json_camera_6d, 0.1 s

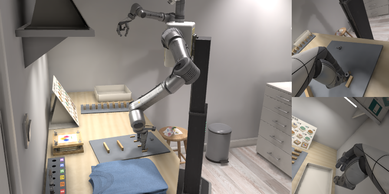R -186 -513 2359, -2 95 31, -100 -4 5, 22, tips 15 32 134, 26 70 136, 7 70 135, -11 43 71. L -15 279 1602, -2 95 30, -16 29 -94, 0, tips 17 -42 134, 18 -56 135, 7 -47 77, -11 -43 69. Base. Camera 772, 2 -95 -30
{"right": {"position": [-0.186, -0.513, 2.359], "rotation": [-0.062, 0.304, -0.951, -0.998, -0.040, 0.052], "gripper": 0.022, "thumb": [0.015, 0.032, 0.134], "index": [0.026, 0.070, 0.136], "middle": [0.007, 0.070, 0.135], "ring": [-0.011, 0.043, 0.071]}, "left": {"position": [-0.015, 0.279, 1.602], "rotation": [0.987, 0.071, -0.147, -0.162, 0.292, -0.943], "gripper": 0.000, "thumb": [0.017, -0.042, 0.134], "index": [0.018, -0.056, 0.135], "middle": [0.007, -0.047, 0.077], "ring": [-0.011, -0.043, 0.069]}, "base": [0.000, 0.000, 0.000]}

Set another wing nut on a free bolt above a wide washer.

{"right": {"position": [-0.186, -0.513, 2.359], "rotation": [-0.062, 0.304, -0.951, -0.998, -0.039, 0.053], "gripper": 0.022, "thumb": [0.015, 0.031, 0.135], "index": [0.026, 0.070, 0.136], "middle": [0.007, 0.070, 0.135], "ring": [-0.011, 0.043, 0.072]}, "left": {"position": [-0.015, 0.272, 1.600], "rotation": [0.987, 0.071, -0.147, -0.162, 0.292, -0.943], "gripper": 0.000, "thumb": [0.018, -0.055, 0.129], "index": [0.020, -0.044, 0.131], "middle": [0.007, -0.047, 0.074], "ring": [-0.011, -0.043, 0.066]}, "base": [0.000, 0.000, 0.000]}
